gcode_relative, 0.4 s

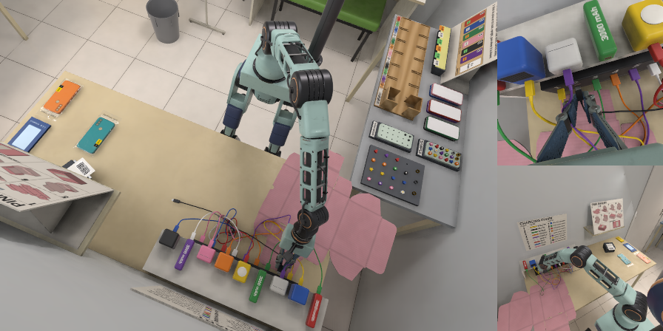R 692 292 72, 44 1 -90, -3 -100 -3, 15. Base. Camera 819 102 1105, -38 -4 -92, -34 93 10

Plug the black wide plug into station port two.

G91 G1 X9.5 Y-0.2 Z-0.3 A0.0 B0.0 C-0.5 S0.4
